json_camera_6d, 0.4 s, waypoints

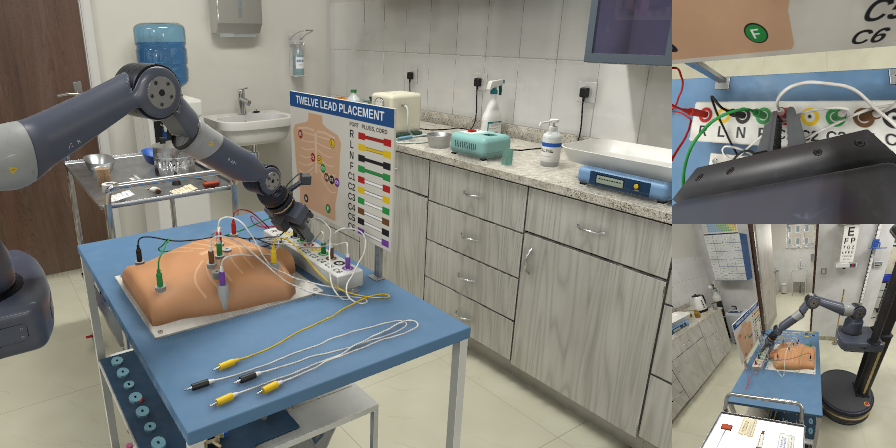R -75 29 1446, 42 59 69, 75 21 -63, 11. Base. Camera 563, -1 -95 -32
{"arm": {"position": [-0.075, 0.029, 1.446], "rotation": [0.518, -0.778, 0.356, 0.747, 0.208, -0.632], "gripper": 0.011}, "base": [0.000, 0.000, 0.000]}

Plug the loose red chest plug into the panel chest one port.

{"arm": {"position": [-0.076, 0.051, 1.452], "rotation": [0.518, -0.778, 0.356, 0.746, 0.207, -0.633], "gripper": 0.000}, "base": [0.000, 0.000, 0.000]}
